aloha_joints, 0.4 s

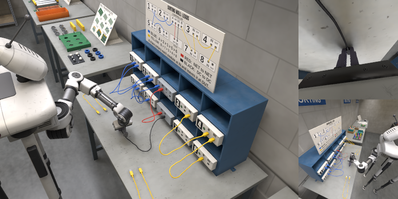R joints -66 95 109 130 -69 -97 -154, 600 122 17, 2 46 -89, -100 5 0, 12. Torso joints 608. Base. Camera 176 -976 1173, 39 68 -62, 87 -50 0
[-1.146, 1.663, 1.900, 2.272, -1.206, -1.689, -2.681, 0.11, 0.608, 0.000, 0.000, 0.000]

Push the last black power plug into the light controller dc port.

[-1.168, 1.733, 1.800, 2.307, -1.300, -1.711, -2.632, 0.00, 0.608, 0.000, 0.000, 0.000]
